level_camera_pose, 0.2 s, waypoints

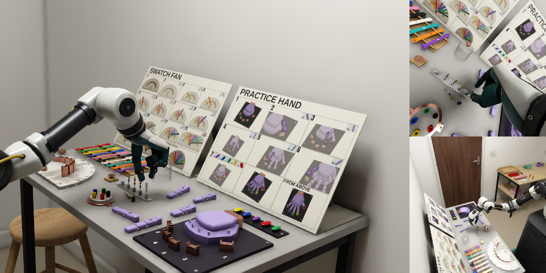R -124 441 1235, 0 100 1, 70 0 72, 7, tips 15 31 125, 16 62 125, 7 44 74, -10 40 66, -21 39 59. Base. Camera 509, 1 26 97, 100 -5 0
R469610559500600501570500572007t500500500i500500500m500500500r500500500l500500500 B500500500

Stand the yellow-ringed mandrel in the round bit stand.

R469614559500600501570500572007
